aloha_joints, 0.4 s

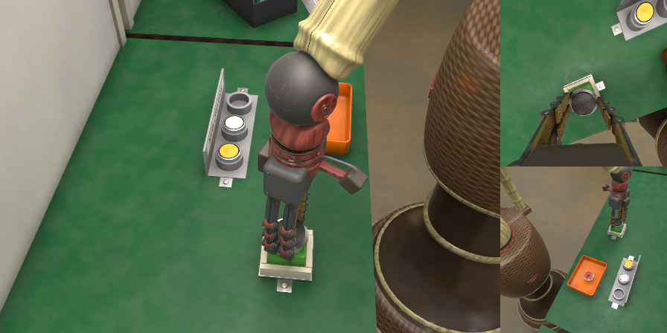R joints -59 14 55 71 0 39 62, 328 497 80, 0 0 -100, -5 -100 0, 57. Torso joints 249. Camera 189 922 738, 28 -59 -76, -91 -42 -1
[-1.033, 0.252, 0.963, 1.245, -0.005, 0.673, 1.085, 0.43, 0.249]

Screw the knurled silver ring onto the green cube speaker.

[-1.033, 0.260, 0.951, 1.253, -0.004, 0.668, 2.004, 0.36, 0.249]
